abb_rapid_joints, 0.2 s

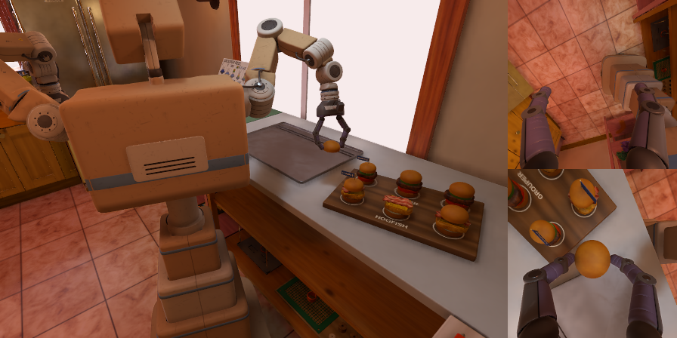R joints 124 18 72 136 50 31 13, -7 -523 154, -32 5 -94, 12 99 1, 53, tips 0 -35 146, 0 35 147. L joints -23 136 38 115 -74 39 -124, 330 370 209, 0 0 -100, 0 -100 0, 126, tips 0 75 146, 0 -74 147. Torso joints 481. Base. Camera -811 -58 572, 85 -20 -49, -26 -97 -5
T_ROB_R: MoveAbsJ [124.1,18.3,72.3,136.4,50.0,31.4,13.0], vmax, fine, tool0;
T_ROB_R: g_MoveTo 52.9;
T_ROB_R: Set_thumb [0.0,-35.0,146.0];
T_ROB_R: Set_index [0.0,34.5,146.7];
T_ROB_L: MoveAbsJ [-22.6,136.0,37.6,115.0,-73.5,38.5,-124.5], vmax, fine, tool0;
T_ROB_L: g_MoveTo 126.1;
T_ROB_L: Set_thumb [0.0,74.5,146.0];
T_ROB_L: Set_index [0.0,-74.1,146.5];
Set_torso [480.9];
Set_base [0.0,0.0,0.0];

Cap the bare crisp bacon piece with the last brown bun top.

T_ROB_R: MoveAbsJ [127.2,27.1,66.3,133.1,48.6,28.5,1.6], vmax, fine, tool0;
T_ROB_R: g_MoveTo 37.6;
T_ROB_R: Set_thumb [0.0,-31.4,145.6];
T_ROB_R: Set_index [0.0,29.2,146.1];
T_ROB_L: MoveAbsJ [-22.6,136.1,37.6,115.0,-73.5,38.5,-124.4], vmax, fine, tool0;
